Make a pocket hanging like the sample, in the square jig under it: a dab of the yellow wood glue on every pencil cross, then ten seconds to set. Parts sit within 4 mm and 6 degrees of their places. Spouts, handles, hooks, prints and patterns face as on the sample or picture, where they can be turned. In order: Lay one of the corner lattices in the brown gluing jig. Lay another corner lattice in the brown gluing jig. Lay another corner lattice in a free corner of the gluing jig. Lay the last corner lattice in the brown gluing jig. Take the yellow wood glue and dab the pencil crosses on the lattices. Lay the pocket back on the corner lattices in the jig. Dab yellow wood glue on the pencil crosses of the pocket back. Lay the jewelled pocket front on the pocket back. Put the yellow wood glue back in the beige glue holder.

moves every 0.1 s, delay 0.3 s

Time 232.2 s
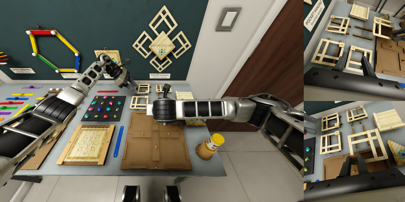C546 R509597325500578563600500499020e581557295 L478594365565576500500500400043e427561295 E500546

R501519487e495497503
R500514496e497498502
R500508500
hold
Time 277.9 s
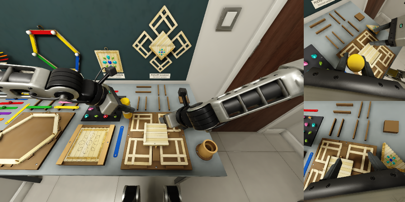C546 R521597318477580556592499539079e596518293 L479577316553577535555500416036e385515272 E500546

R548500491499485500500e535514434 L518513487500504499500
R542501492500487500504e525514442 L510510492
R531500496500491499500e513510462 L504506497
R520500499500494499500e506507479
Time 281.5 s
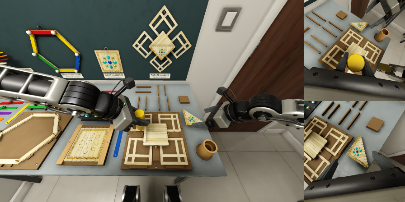C546 R556599317459582541571500571104e629528248 L492579305558577527543500410036e393515282 E500546

R492516508 L459498532500486500500e486501478
R495514506 L463498530500487500500
R496513504 L468498526500489500500
R497511504 L476499518500492501500
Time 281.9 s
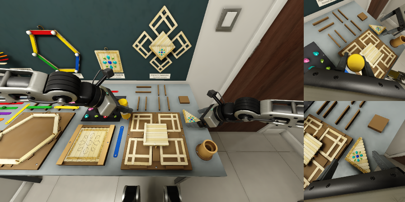C546 R552606322460582540571500570104e625529258 L474579319551577538560499420036e383517270 E500546

R497509502 L485499511500495501500
R499506501 L493499505
hold
hold
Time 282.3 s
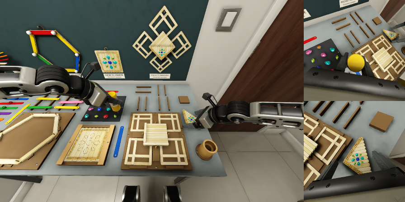C546 R551611324460582541571500570104e623531263 L462578328545577545571499430036e380517264 E500546

L501500500
R500500500500500500460
R500500500500500500460
R500500500500500500460
R500500500500500500460
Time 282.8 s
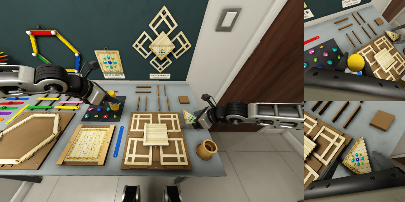C546 R550613324460582541571500570104e623532264 L461578329544577545572500431036e379517264 E500546

R500500500500500500490
R500500500500500500490
R500500500500500500490
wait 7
R499494500
R497487499
R494476498
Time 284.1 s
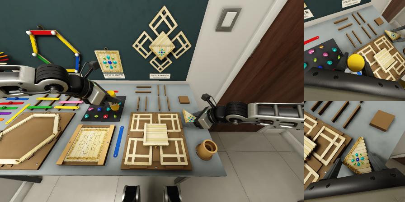C546 R550613324460582541571500570080e623532264 L461578329544577545572500430036e379517264 E500546

R489468497
R478470493
R466478489e490493518
R456488486
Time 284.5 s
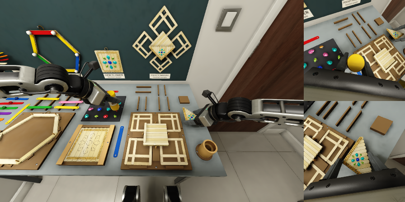C546 R549605324460582541571500570080e623530263 L461578329544577545572500430036e379517264 E500546

R452494484
R450497481
R450497481e469507539
R451497480500499501500e463507538
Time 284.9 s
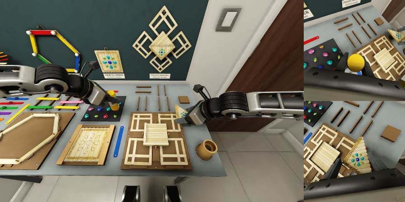C546 R533597319460582541571500570080e620528269 L461578329544577545572500430036e379517264 E500546

R452498479e458509536
R454498477e454511533
R458499476
R470507478
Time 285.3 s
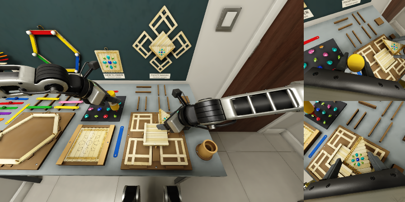C546 R513596310459582540571500571080e607531285 L461578329544577545572500430036e380517264 E500546

R484516481
R496518486
R501514491
R502507496
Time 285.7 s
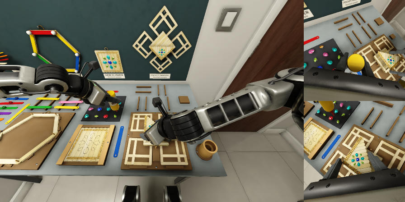C546 R497598301459582540571500571080e589537297 L461578329544577545572500430036e380517264 E500546

hold
hold
hold
R501503499500501499500
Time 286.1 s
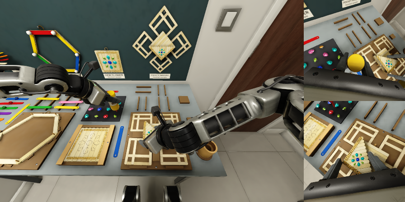C546 R497602298459582541571500571080e587543297 L461578329544577545572500430036e379517264 E500546

R501507499
R500509499e499503501
R500508500
R500506500
R500506500
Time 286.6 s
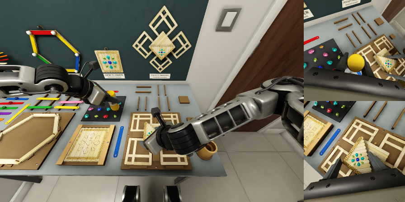C546 R497604297460582541571500570080e586544297 L461578329544577545572500430036e379517264 E500546

R500504500
hold
hold
R500501500500500500514
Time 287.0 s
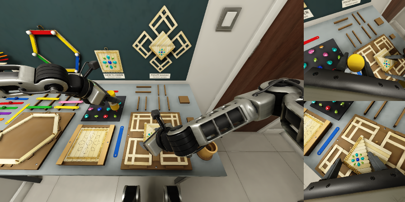C546 R497606297460582541571500570080e586545297 L461578329544577545572500430036e379517264 E500546

hold
hold
hold
hold
hold
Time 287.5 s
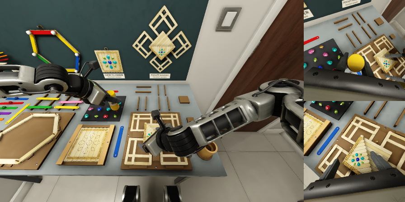C546 R497607297460582541571500570094e586545297 L461578329544577545572500430036e379517264 E500546

R500494501
R500487504
R502477513500501500500
R507472521500502500503e511474499 L501500499
R519475527500502500500e524473491 L506499497500501500500
R533482530500503500500e536477481 L514498494500503500500
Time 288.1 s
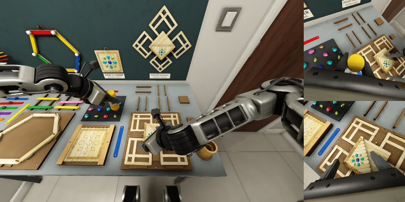C546 R497604298460582541571500570094e586543297 L461578329544577545572500430036e379517264 E500546

R543487529501504501500e543482472 L527496489500506500500
R547490526501505501500e543486467 L539495484500508500500
R549492523501505501500e540487463 L547495479500510500500
R551492521501505500504 L551495478500511500500
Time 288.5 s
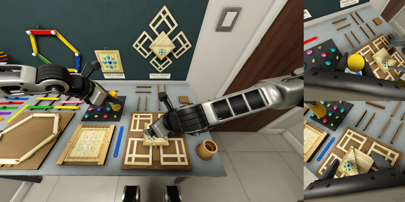C546 R503595307461582542573500568097e596533293 L463578328545577545571499430036e380517265 E500546

R552491518501505500500 L552494477500512499500e531490532
R552491515500505500500 L553494477500512499500e535491532
R552491513501505500500 L553493477500512499500e538490530
R553492512501505500504 L552494477500511500500e541492529
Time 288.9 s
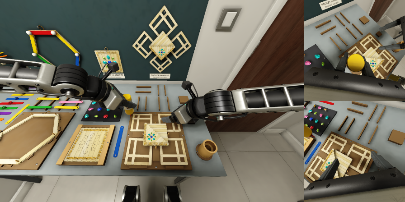C546 R526591319463581546578500562101e614528278 L482576320551577538560500420036e389513277 E500546

R554492512501505500500 L552493477500511500500e543492526
R553491512501505500500 L552494477500512500500e546494523
R553492513500505500500 L552494477500512499500e547495519
R553492514500505500503 L551493477500512499500e547497516
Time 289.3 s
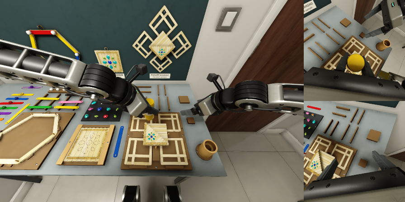C546 R548587325466580549583500556105e625526259 L505573310557577529546499411036e405509290 E500546

R552491515501504500500 L551493477500511500500e550495512
R551491516501504500500 L551494478501511500500e550497509
R548492517501505500500 L552496478501510499500e550499505
R542493516501504500500 L551498478500508499500e550501502
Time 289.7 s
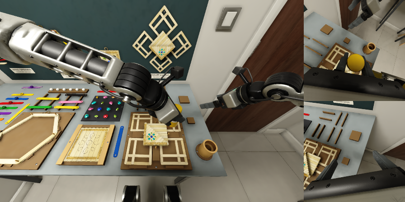C546 R571583330470580552586500550108e629527244 L527571300561577518529499404036e425507299 E500546

R530495512501503500500 L547501479
R518497508 L541506482500502500500
R508499503 L527516489
L512524496
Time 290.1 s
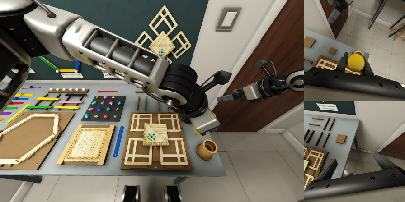C546 R591580337472579555589500545108e630528239 L549569291563577510515500401036e447506301 E500546

R500500500 L502524499
L500518500
L500510500
hold
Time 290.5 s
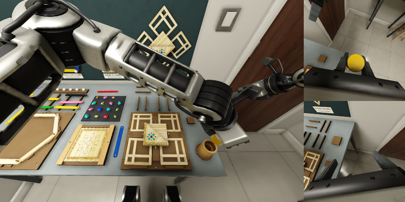C546 R596579339473579556590500544108e630528239 L562575286563577508514500401036e461511301 E500546

hold
hold
L499504500e500500500
L499509500e502503500
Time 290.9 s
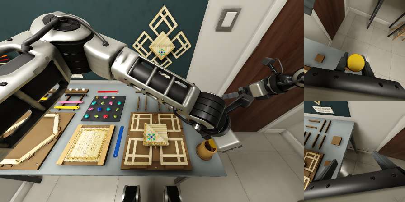C546 R596579339473579556590500544108e630528239 L562581285563577509514500401036e462515301 E500546

L500516500e503510501
L500520501e502515502
L499520500e503514501
L499516500
L500512500
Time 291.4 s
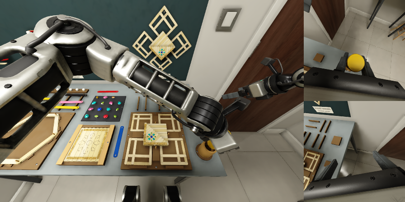C546 R596579339473579556590500544108e630528239 L562583286563577509514500401036e463517302 E500546

L500509500
L500505500
hold
hold
